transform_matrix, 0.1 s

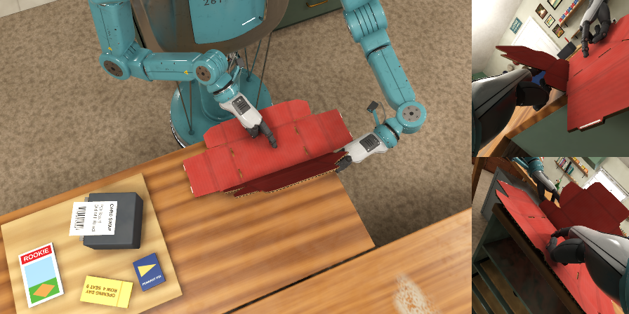R 394 -36 -10, 22 8 -97, 92 30 23, 0, tips 33 78 94, 29 117 118, 5 41 64. L 571 116 -2, 11 -53 -84, -18 82 -55, 0, tips 29 -84 88, 28 -144 96, 5 -34 78. Base. Camera 784 -237 930, -34 13 -93, 37 93 -1
right matrix: -0.314 0.925 0.216 0.394 0.949 0.303 0.084 -0.036 0.012 0.232 -0.973 -0.010; gripper: 0.000; thumb: 0.033 0.078 0.094; index: 0.029 0.117 0.118; middle: 0.005 0.041 0.064
left matrix: -0.978 -0.176 0.111 0.571 -0.208 0.820 -0.534 0.116 0.002 -0.545 -0.838 -0.002; gripper: 0.000; thumb: 0.029 -0.084 0.088; index: 0.028 -0.144 0.096; middle: 0.005 -0.034 0.078
base: 0.000 0.000 0.000

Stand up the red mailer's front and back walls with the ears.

right matrix: -0.324 0.931 0.169 0.391 0.946 0.319 0.059 -0.036 0.001 0.179 -0.984 -0.021; thumb: 0.032 0.078 0.095; index: 0.031 0.100 0.124; middle: 0.005 0.040 0.064
left matrix: -0.978 -0.173 0.113 0.571 -0.206 0.821 -0.532 0.116 -0.001 -0.544 -0.839 -0.003; thumb: 0.029 -0.083 0.087; index: 0.029 -0.148 0.090
